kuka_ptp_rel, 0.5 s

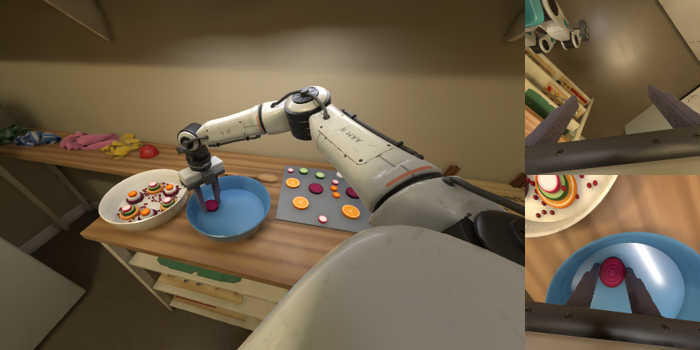R joints 100 28 -118 68 -73 72 33, 574 -218 879, 0 0 -100, 4 -100 0, 46. L joints 14 136 3 93 137 -103 4, 305 447 1235, 0 0 -100, 0 100 0, 128. Torso joints 362. Base. Head -43 38. Camera 133 -59 1344, 58 -54 -61, -68 -73 0

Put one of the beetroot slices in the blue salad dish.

R: PTP_REL {A1 -1.45, A2 -0.03, A3 1.32, A4 -0.27, A5 -1.77, A6 0.22, A7 0.52}
R: GRIP(61.2)
L: PTP_REL {A1 -0.08, A2 -0.02, A3 0.00, A4 -0.01, A5 -0.02, A6 0.04, A7 -0.01}
